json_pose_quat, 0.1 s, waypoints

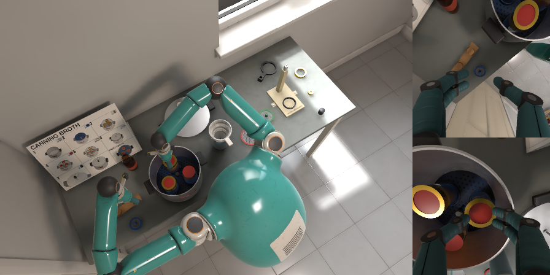R 409 77 135, 3 -2 -100, 84 -54 3, 39, tips 0 -29 145, 12 27 146, -12 27 146. L 378 327 222, 1 0 -100, -90 -43 -1, 43, tips 0 31 145, 12 -30 146, -12 -30 146. Base. Camera -75 261 1424, 30 -27 -92, -75 -66 -5
{"right": {"position": [0.409, 0.077, 0.135], "rotation": [0.014, 0.876, 0.481, 0.009], "gripper": 0.039, "thumb": [0.000, -0.029, 0.145], "index": [0.012, 0.027, 0.146], "middle": [-0.012, 0.027, 0.146]}, "left": {"position": [0.378, 0.327, 0.222], "rotation": [0.001, -0.846, 0.532, -0.004], "gripper": 0.043, "thumb": [0.000, 0.031, 0.145], "index": [0.012, -0.030, 0.146], "middle": [-0.012, -0.030, 0.146]}, "base": [0.000, 0.000, 0.000]}

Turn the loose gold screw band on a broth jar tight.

{"right": {"position": [0.410, 0.077, 0.134], "rotation": [0.012, 0.734, 0.679, 0.012], "gripper": 0.042, "thumb": [0.000, -0.031, 0.146], "index": [0.012, 0.029, 0.147], "middle": [-0.012, 0.029, 0.147]}, "left": {"position": [0.379, 0.327, 0.221], "rotation": [0.001, -0.847, 0.532, -0.003], "gripper": 0.044}, "base": [0.000, 0.001, 0.000]}
